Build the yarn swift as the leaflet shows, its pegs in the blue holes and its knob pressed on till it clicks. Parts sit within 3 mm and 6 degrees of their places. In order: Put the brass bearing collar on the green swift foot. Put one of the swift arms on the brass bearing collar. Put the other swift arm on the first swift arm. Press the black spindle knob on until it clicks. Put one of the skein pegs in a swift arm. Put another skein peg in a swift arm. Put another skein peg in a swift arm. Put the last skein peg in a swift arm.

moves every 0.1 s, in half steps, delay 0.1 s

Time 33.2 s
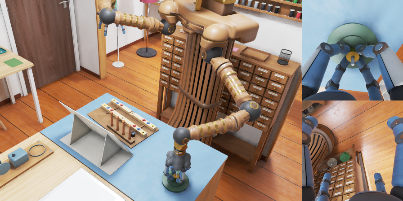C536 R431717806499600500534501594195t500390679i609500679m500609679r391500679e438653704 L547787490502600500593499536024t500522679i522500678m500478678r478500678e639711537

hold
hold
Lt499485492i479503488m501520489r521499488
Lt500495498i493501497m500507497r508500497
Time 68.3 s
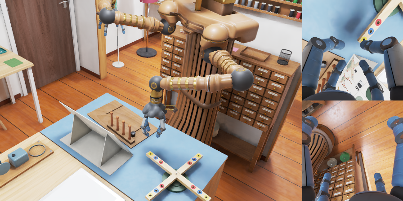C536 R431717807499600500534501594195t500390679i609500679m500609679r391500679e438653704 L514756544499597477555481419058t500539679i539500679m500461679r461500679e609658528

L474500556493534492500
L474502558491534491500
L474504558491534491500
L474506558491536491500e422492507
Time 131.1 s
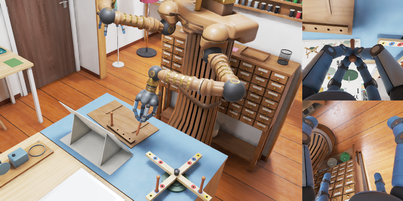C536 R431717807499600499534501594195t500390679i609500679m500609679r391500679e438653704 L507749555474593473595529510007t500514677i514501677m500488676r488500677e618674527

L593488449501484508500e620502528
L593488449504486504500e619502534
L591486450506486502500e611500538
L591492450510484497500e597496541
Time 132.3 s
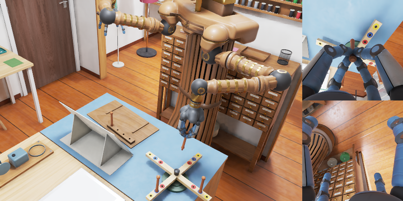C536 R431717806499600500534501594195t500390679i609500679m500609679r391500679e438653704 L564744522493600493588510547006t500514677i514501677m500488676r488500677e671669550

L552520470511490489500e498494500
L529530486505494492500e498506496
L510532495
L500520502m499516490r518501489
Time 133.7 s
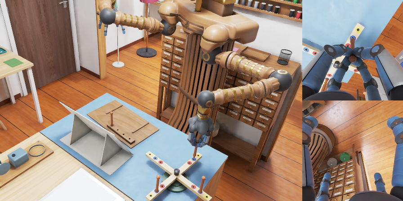C536 R431717806499600500534501594195t500390679i609500679m500609679r391500679e438653704 L573751516500600500585500552007t500514677i514501677m500488676r488500677e671671550

L502502502
L504508502
L502510502
L502508502
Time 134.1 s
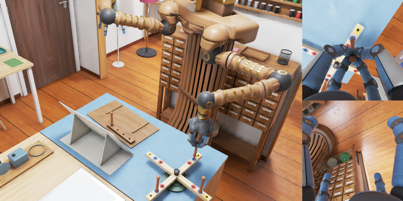C536 R431717806499600500534501594195t500390679i609500679m500609679r391500679e438653704 L573753516500600500585500552007t500514677i514501677m500488676r488500677e671672550

L502506502
hold
L500500502
hold
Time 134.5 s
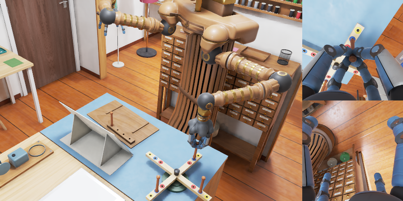C536 R431717806499600500534501594195t500390679i609500679m500609679r391500679e438653704 L573754516500600500585500552007t500514677i514501677m500488676r488500677e671673550

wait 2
L502500504
hold
L500502502
L500504500
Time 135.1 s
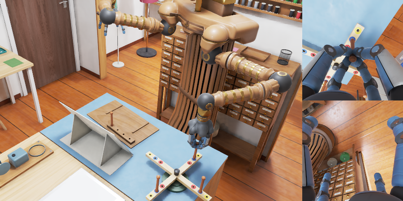C536 R431717806499600500534501594195t500390679i609500679m500609679r391500679e438653704 L573755516500600500585500552007t500514677i514501677m500488676r488500677e671673550

L500506502
L500506502
L500508504
L500510504
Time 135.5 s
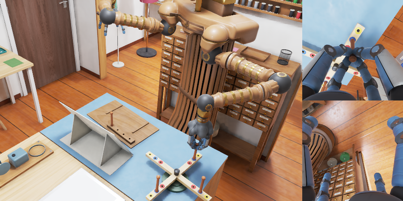C536 R431717806499600500534501594195t500390679i609500679m500609679r391500679e438653704 L573757516500600500585500552007t500514677i514501677m500488676r488500677e671675549

L500510504
L500506504
L500502504
hold
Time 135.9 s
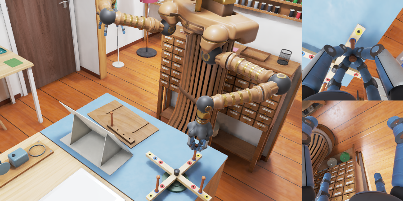C536 R431717806499600500534501594195t500390679i609500679m500609679r391500679e438653704 L573759516500600500585500552007t500514677i514501677m500488676r488500677e671676549

Li483498489r518500488
L502498502
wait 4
Lt500492496i487499493m499512493r514501492
Lt500497499i495499498m500504498r505500498
Lt500501500i501500500m500499500r499500500
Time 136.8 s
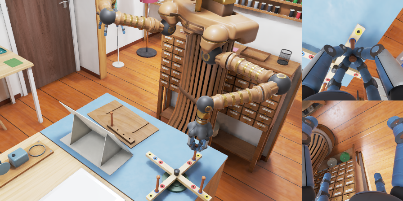C536 R431717806499600500534501594195t500390679i609500679m500609679r391500679e438653704 L573759516500600500585500552007t500514677i514500677m500488677r488500677e671676549

Lm500499500
Lt500502499i501500499m500499499r499500499
Lt500502499i502500499m500498499r498500499
Lt500506500i506500500m500492500r492500500
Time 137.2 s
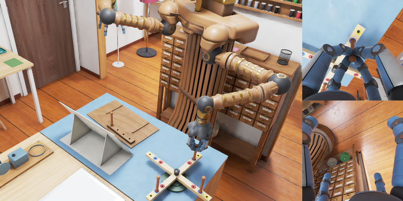C536 R431717806499600500534501594195t500390679i609500679m500609679r391500679e438653704 L573759516500600500585500552012t500517677i516500677m500486677r486500677e671676549

Lt500509501i510500501m500489501r488500501
Lt500507502i508500502m500490502r490500502
Lt500504502i505500502
Lt500502501i502500501
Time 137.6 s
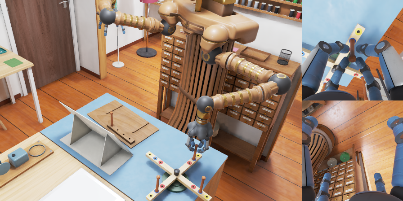C536 R431717806499600500534501594195t500390679i609500679m500609679r391500679e438653704 L573759516500600500585500552032t500526679i525500678m500475678r475500678e671676549

hold
Lm500499501r499500501
Li501500500
hold
L500494502
L500474502e494482496
L498454504e496472498
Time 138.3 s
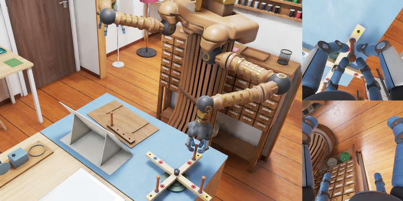C536 R431717806499600500534501594195t500390679i609500679m500609679r391500679e438653704 L573757516500600500585500552034t500526679i527500679m500473679r473500679e671674549

L483444515496504504500e498474500
L464446529493510509500e490476497
L439462542489516511500
L420482554485520513500
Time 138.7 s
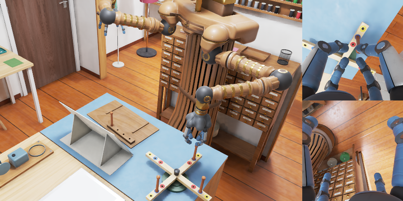C536 R432717806499600500534501594195t500390679i609500679m500609679r391500679e438653704 L565746521495600495589507546034t500526679i527500678m500473679r473500679e670669549

L410494558483522515500
L412496560481522515500e464510472
L412494560481522515500e454504469
L412494560481522513500e445504464
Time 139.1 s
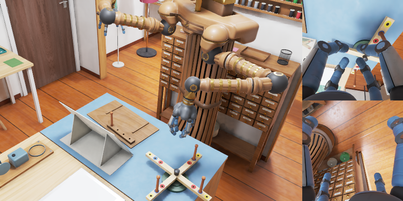C536 R431717806499600500534501594195t500390679i609500679m500609679r391500679e438653704 L545745533483597483593522529034t500526679i527500679m500473679r473500679e661671543

L412496560483522511500
L410496560483522509500
L410496560486522505500
L410496558488520503500e391492458
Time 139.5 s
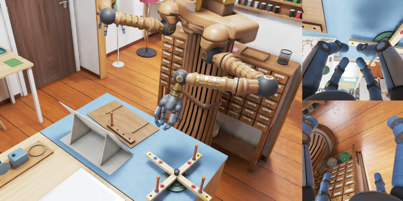C536 R431717806499600500534501594195t500390679i609500679m500609679r391500679e438653704 L525745545474593475595529510034t500526679i527500679m500473679r473500679e643672534

L412498558490520499500e377488462
L412498558492522497500e374492469
L410500558498522494500e366492479
L410502556499520490500e363490486
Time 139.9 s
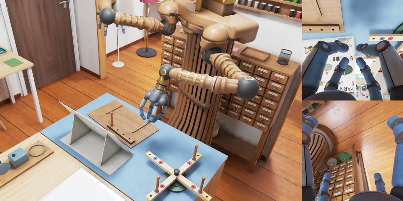C536 R431717806499600500534501594195t500390679i609500679m500609679r391500679e438653704 L505745558472593474596527493034t500526679i527500679m500473679r473500679e616669527

L410502556501520488500e365492493
L410500554505522486500e368494503
L410502554509522483500e370502511
L410504554511522481500e369510519
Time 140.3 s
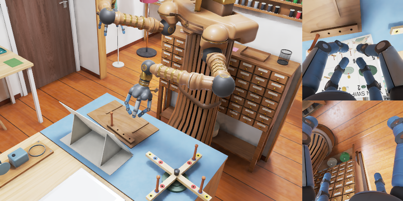C536 R431717807499600500534501594195t500390679i609500679m500609679r391500679e438653704 L485746570480596481596516479034t500526679i527500679m500473679r473500679e586667528

L410504556513522481500e375514525
L408504555513522483500e378516533
L411504552513522483500e384518538
L415506552513520485500e389524544
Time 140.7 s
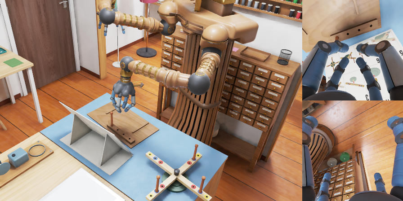C536 R431717807499600500534501594195t500390679i609500679m500609679r391500679e438653704 L465747582493599493593504464034t500526679i527500679m500473679r473500679e560670535

L429516543511518487500e409528540
L448526532509514491500e434526533
L473534516
L494534504
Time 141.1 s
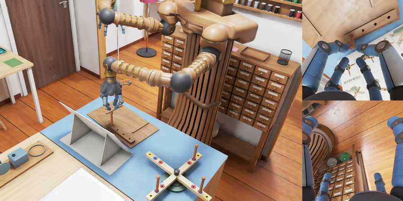C536 R431717807499600499534501594195t500390679i609500679m500609679r391500679e438653704 L453753590501600500589499455034t500526679i527500679m500473679r473500679e545675542

L504520498500500502500
hold
hold
hold
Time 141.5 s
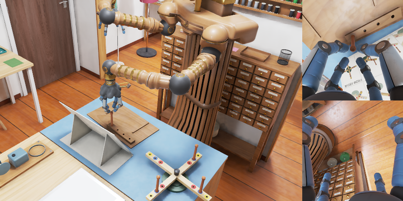C536 R431717807499600499534501594195t500390679i609500679m500609679r391500679e438653704 L453756590500600500589500454034t500526679i527500679m500473679r473500679e545677542

hold
hold
L506500498
hold
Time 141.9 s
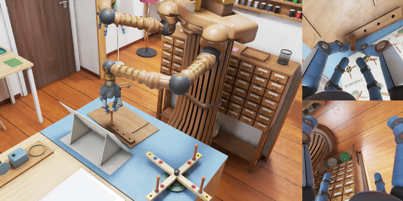C536 R431717807499600499534501594195t500390679i609500679m500609679r391500679e438653704 L453756590500600500589500455034t500526679i527500679m500473679r473500679e545677542

L506498498
hold
hold
hold
L502512500
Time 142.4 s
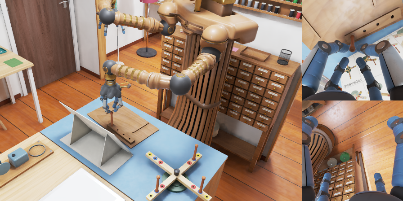C536 R431717807499600499534501594195t500390679i609500679m500609679r391500679e438653704 L453756590500600500589500455034t500526679i527500679m500473679r473500679e546677542

L502526500
L504534500
L504534500
L504530500e496514502
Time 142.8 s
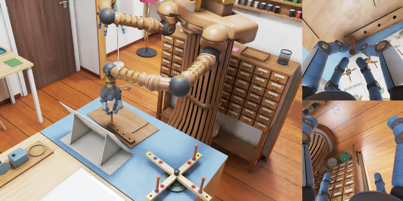C536 R431717807499600499534501594195t500390679i609500679m500609679r391500679e438653704 L453762590500600500589500455034t500526679i527500679m500473679r473500679e545682542

L502524500
L502516500
L502510502
hold
